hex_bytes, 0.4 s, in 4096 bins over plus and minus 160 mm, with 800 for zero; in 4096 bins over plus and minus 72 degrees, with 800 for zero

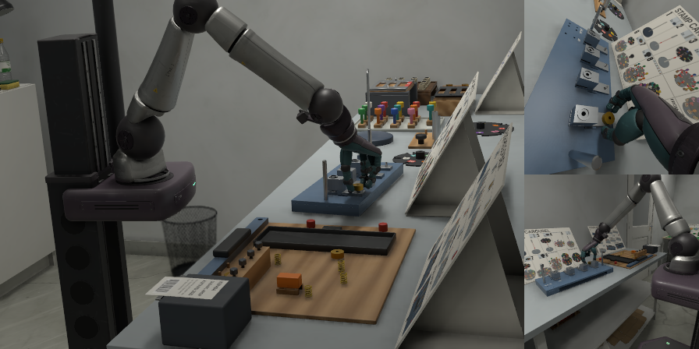R 194 512 1821, 0 100 1, 75 0 66, 35, tips 15 22 124, 24 71 125, 7 72 125, -10 40 63, -21 39 59. Base. Camera 568, -2 25 97, 100 6 0

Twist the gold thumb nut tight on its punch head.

8AC9667FB812800800A398008008008008008008008008008017FF81D800800800800800800
